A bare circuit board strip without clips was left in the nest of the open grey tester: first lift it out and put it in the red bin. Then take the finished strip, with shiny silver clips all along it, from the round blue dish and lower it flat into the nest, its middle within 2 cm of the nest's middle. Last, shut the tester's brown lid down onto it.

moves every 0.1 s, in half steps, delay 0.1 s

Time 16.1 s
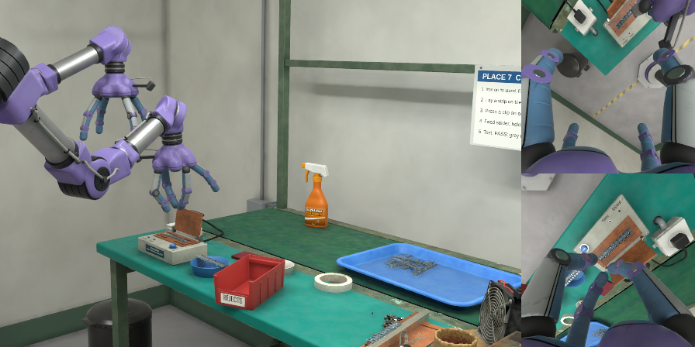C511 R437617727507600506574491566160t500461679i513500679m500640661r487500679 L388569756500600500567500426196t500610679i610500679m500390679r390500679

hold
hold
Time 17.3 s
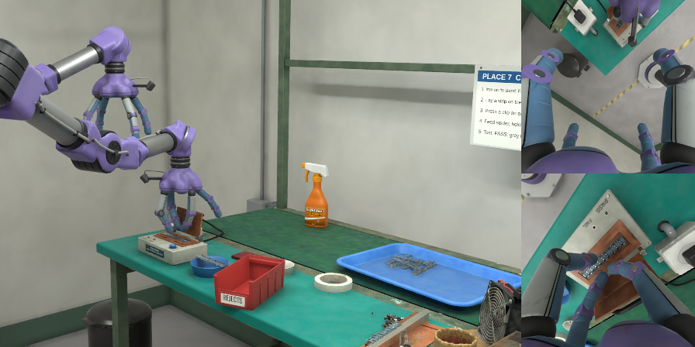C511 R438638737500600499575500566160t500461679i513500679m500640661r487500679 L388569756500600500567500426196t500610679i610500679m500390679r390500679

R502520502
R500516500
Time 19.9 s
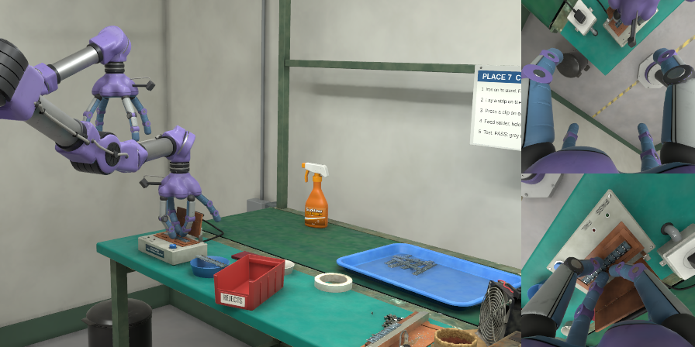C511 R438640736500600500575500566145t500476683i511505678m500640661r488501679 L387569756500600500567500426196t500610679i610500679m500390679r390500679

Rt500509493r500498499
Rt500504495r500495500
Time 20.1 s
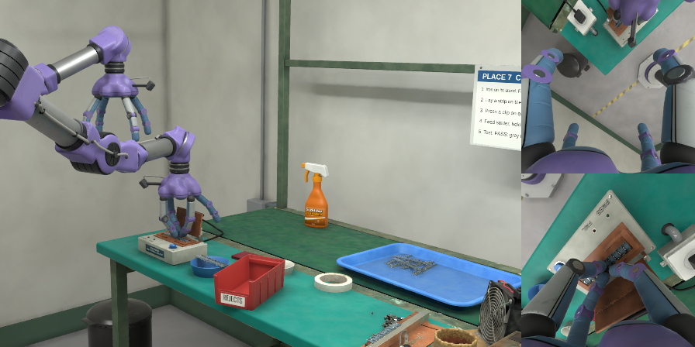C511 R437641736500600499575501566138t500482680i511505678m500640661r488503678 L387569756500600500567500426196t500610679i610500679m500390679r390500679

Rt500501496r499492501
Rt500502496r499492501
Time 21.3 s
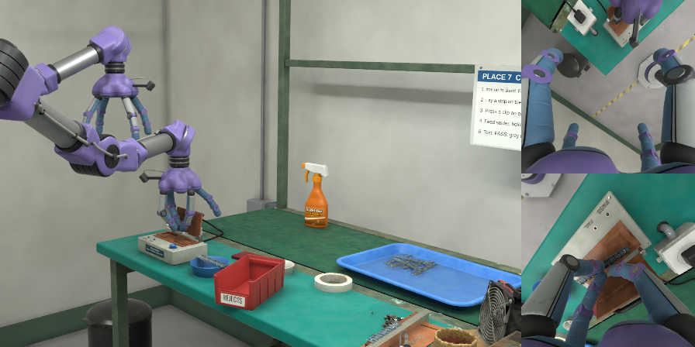C511 R438635736500600500575500566142t500478677i511505678m500640661r485498681 L388569756500600500567500426196t500610679i610500679m500390679r390500679

R500498500
hold
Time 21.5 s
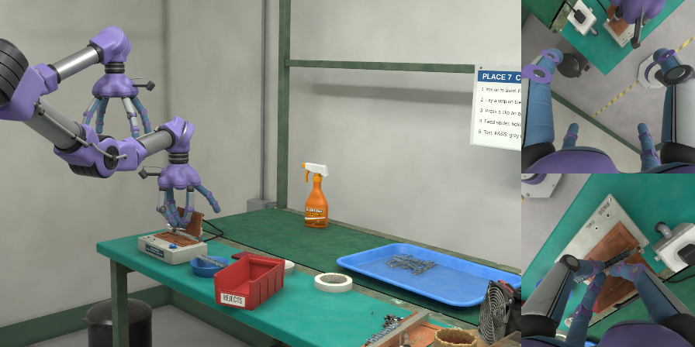C511 R437633736500600500575499566141t500479676i511505678m500640661r484498681 L387569756500600500567500426196t500610679i610500679m500390679r390500679

hold
R508482485
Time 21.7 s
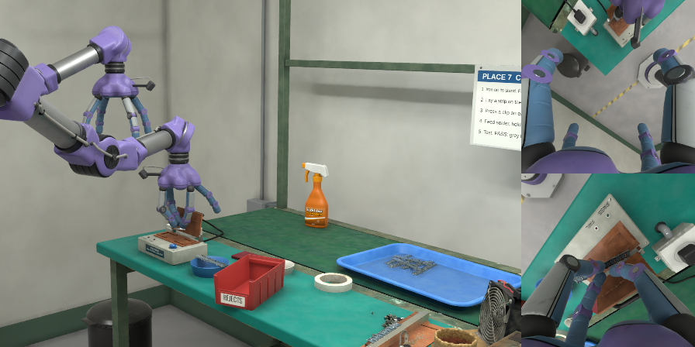C511 R437633736500600500575500566141t500479676i511505678m500640661r483497681 L387569756500600500567500426196t500610679i610500679m500390679r390500679

R517464466502502498500
R530456446505506497500
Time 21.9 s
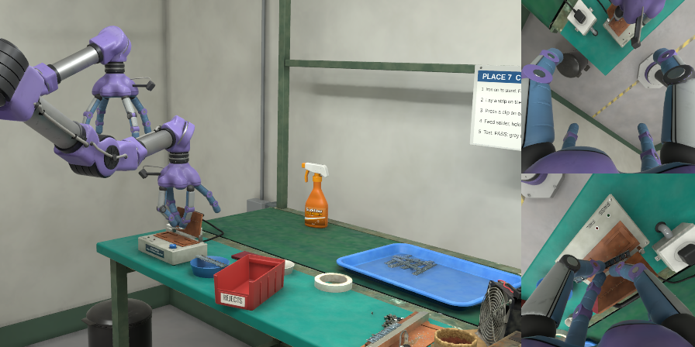C511 R438632735500600500575500566141t500479676i511505678m500640661r483497681 L387569756500600500567500426196t500610679i610500679m500390679r390500679

R540460431503512496500
R552474419500522498500
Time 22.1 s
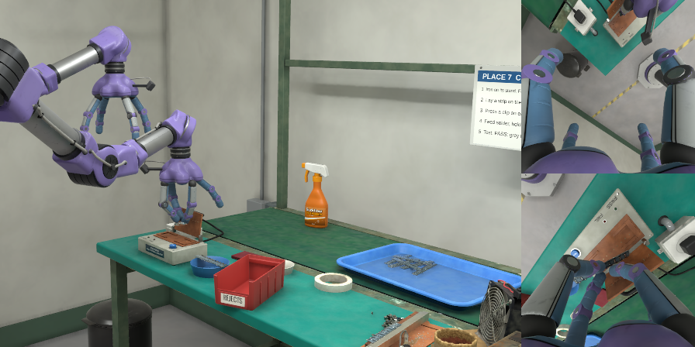C511 R441627730502600502576497565141t500479676i511505678m500640661r483497681 L388569756500600500567500426196t500610679i610500679m500390679r390500679

R559490411498532502500
R564500408498536502500
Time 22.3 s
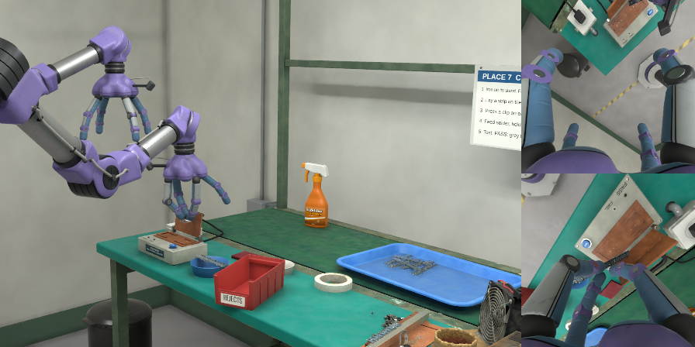C511 R448623719503600503582496557141t500479676i511505678m500640661r483497681 L387569756500600500567500426196t500610679i610500679m500390679r390500679

R566504408498538502500
R566504408497538504500
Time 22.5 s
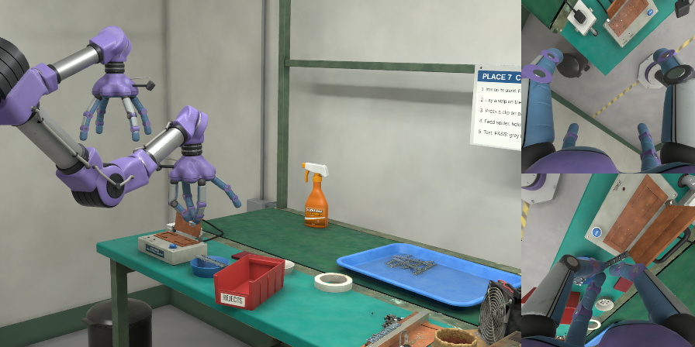C511 R453623712503600503588496548141t500479676i511505678m500640661r483497681 L388569756500600500567500426196t500610679i610500679m500390679r390500679

R566504408499538504500
R564504408500538502500
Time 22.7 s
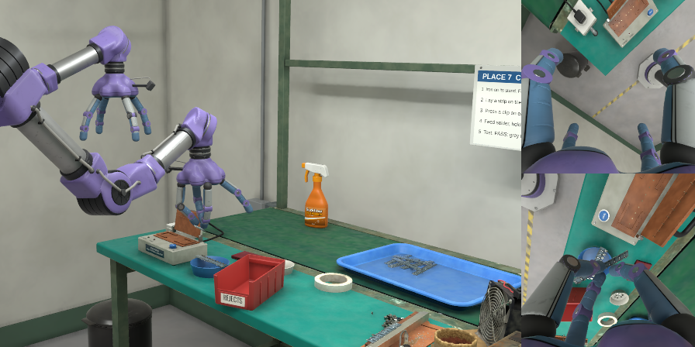C511 R461624700502600502595497532141t500479676i511505678m500640661r483497681 L388569756500600500567500426196t500610679i610500679m500390679r390500679

R564504408498538502500
R563502410498536502500
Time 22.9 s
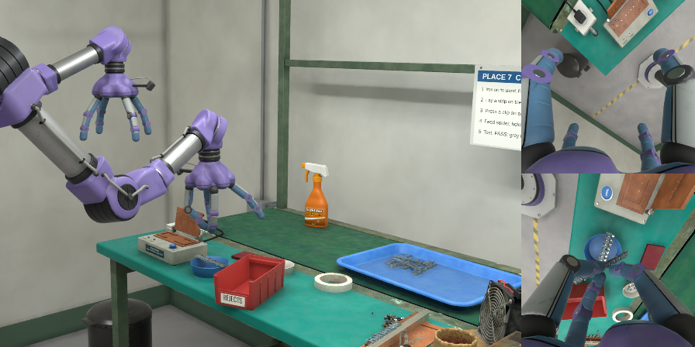C511 R466624692502600502598497522141t500479676i511505678m500640661r483497681 L388569756500600500567500426196t500610679i610500679m500390679r390500679

R563504410500536502500
R563504410500538502500
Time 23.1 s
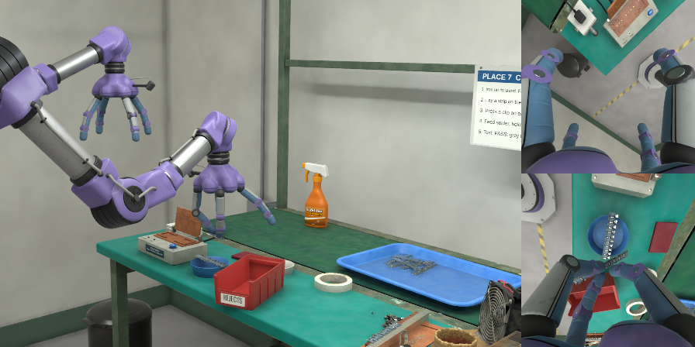C511 R473624683502600501600498508141t500479676i511505678m500640661r483497681 L388569756500600500567500426196t500610679i610500679m500390679r390500679

R563502410500538502500
R563502410500538502500
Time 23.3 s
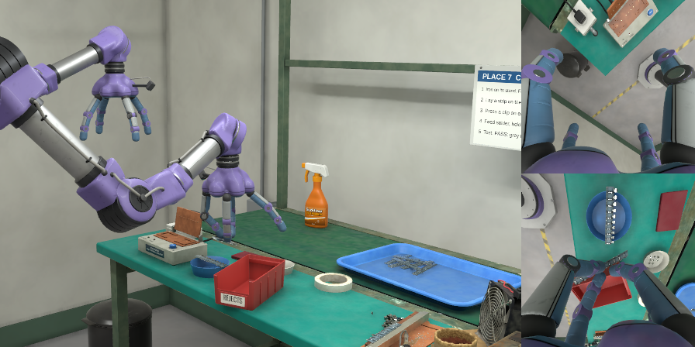C511 R479625673502600501600498494141t500479676i511505678m500640661r483497681 L388569756500600500567500426196t500610679i610500679m500390679r390500679

R563502410500536502500
R558502417500532502500
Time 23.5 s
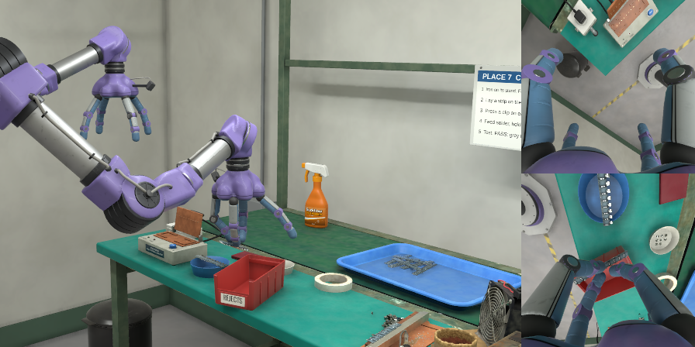C511 R486625664502600501598499480141t500479676i511505678m500640661r483497681 L387569756500600500567500426196t500610679i610500679m500390679r390500679

R551502428500528502500
R538502445500522502500
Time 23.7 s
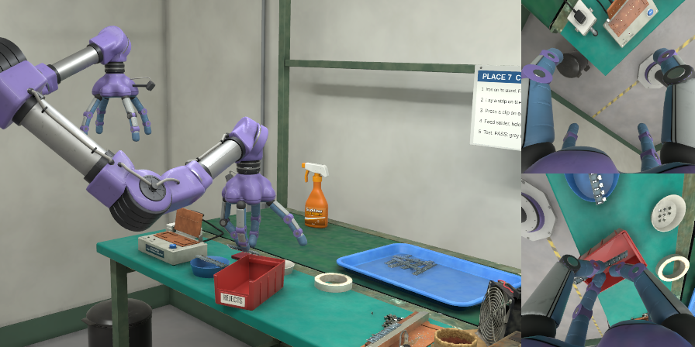C511 R493625655501600500595499468141t500479676i511505678m500640661r483497681 L388569756500600500567500426196t500610679i610500679m500390679r390500679

R528502462500516500500
R515500480500508500500
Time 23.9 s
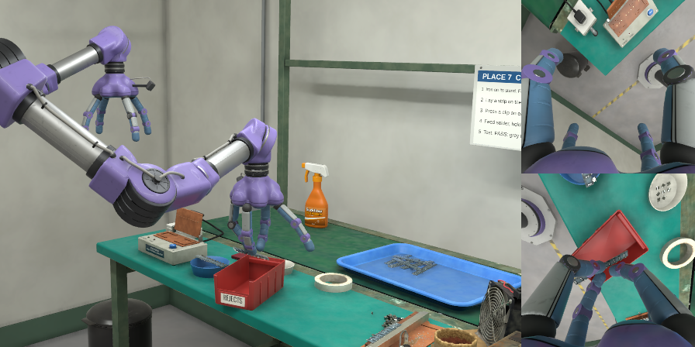C511 R497626648500600500592500460141t500479676i511505678m500640661r483497681 L387569756500600500567500426196t500610679i610500679m500390679r390500679

hold
hold
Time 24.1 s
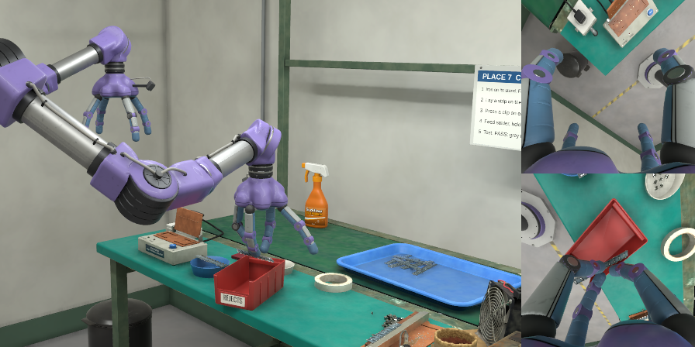C511 R499626646500600500590500457141t500479676i511505678m500640661r483497681 L388569756500600500567500426196t500610679i610500679m500390679r390500679

R500500500
hold
R500510500
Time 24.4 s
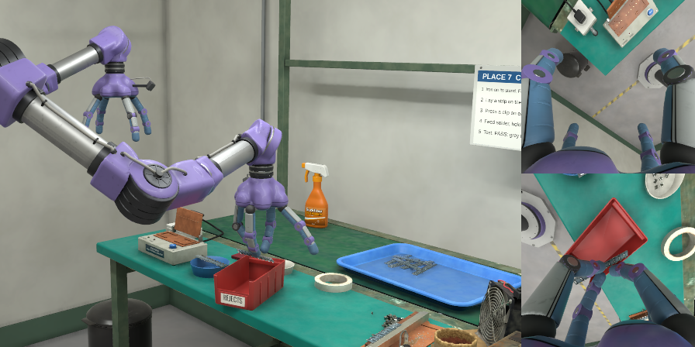C511 R499626646500600500590500457141t500479676i511505678m500640661r483497681 L388569756500600500567500426196t500610679i610500679m500390679r390500679

R500530500
R500552500
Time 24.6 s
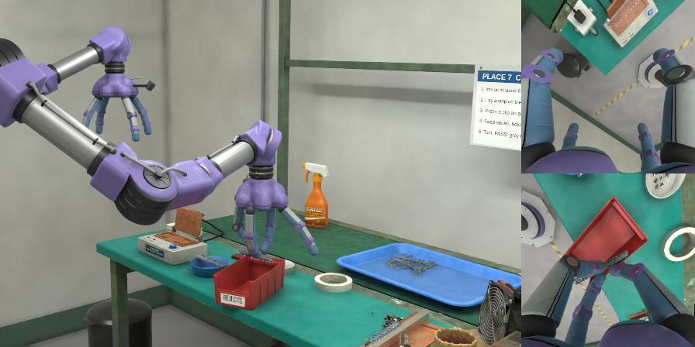C511 R499627646500600500590500457141t500479676i511505678m500640661r483497681 L387569756500600500567500426196t500610679i610500679m500390679r390500679

R500568500
R500572500
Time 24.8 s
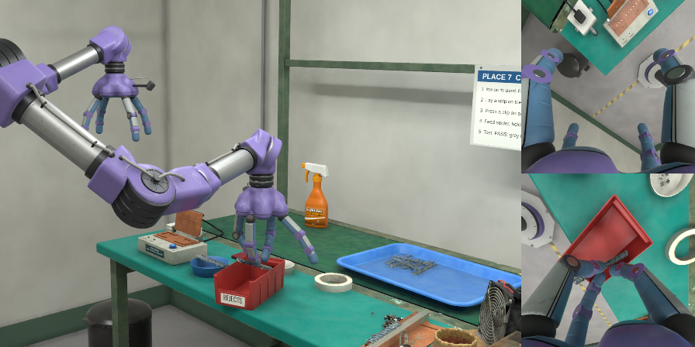C511 R499633646500600500590500457141t500479676i511505678m500640661r483497681 L388569756500600500567500426196t500610679i610500679m500390679r390500679

R498568500
R498552500
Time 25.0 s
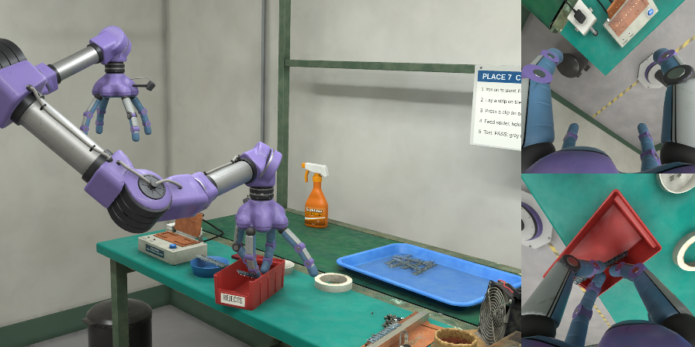C511 R499643646500600500590500457141t500479676i511505678m500640661r483497681 L388569756500600500567500426196t500610679i610500679m500390679r390500679

R500536500
R500520500
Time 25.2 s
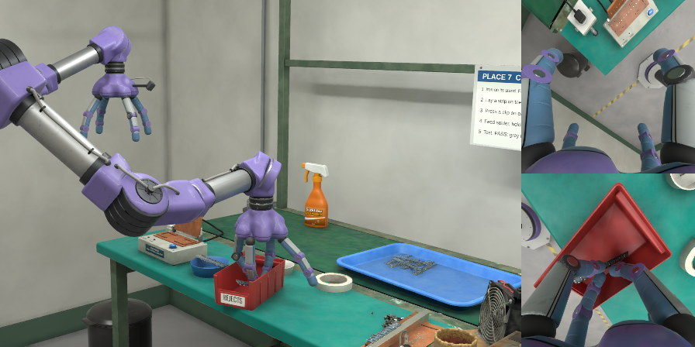C511 R499646646500600500590500457141t500479676i511505678m500640661r483497681 L388569756500600500567500426196t500610679i610500679m500390679r390500679

R500508500
hold
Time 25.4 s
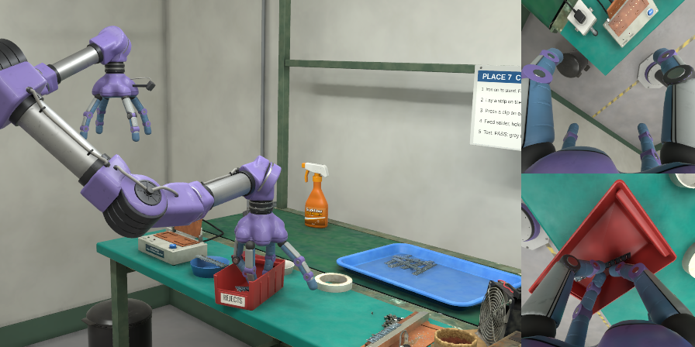C511 R499648646500600500590500457141t500479676i511505678m500640661r483497681 L388569756500600500567500426196t500610679i610500679m500390679r390500679

hold
Rt500493499r508505496
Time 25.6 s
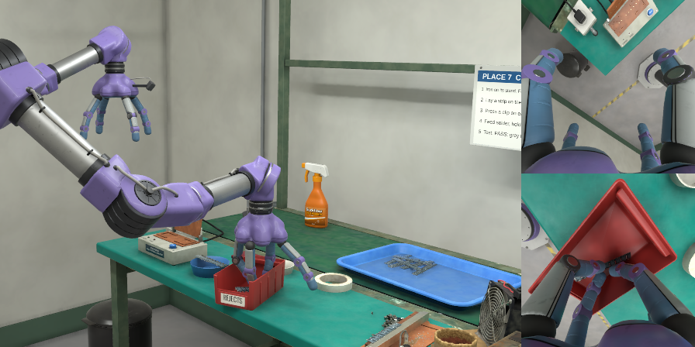C511 R499648646500600500590500457141t500479676i511505678m500640661r483497681 L388569756500600500567500426196t500610679i610500679m500390679r390500679

Rr510508495
Rt500493498r511508494
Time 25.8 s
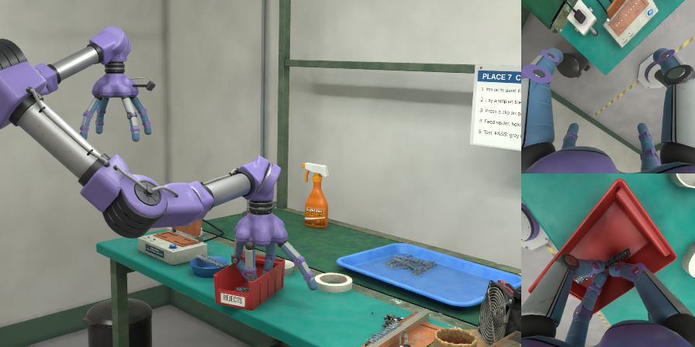C511 R499648646500600500590500457146t500474675i511505678m500640661r490502678 L388569756500600500567500426196t500610679i610500679m500390679r390500679

Rt500493502r501501499
Rt500496503r496496502
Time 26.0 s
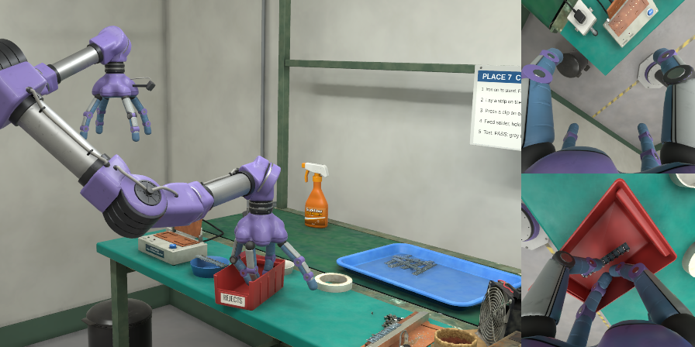C511 R499648646500600500590500457149t500472675i511505678m500640661r493505676 L387569756500600500567500426196t500610679i610500679m500390679r390500679

hold
Rt500500502
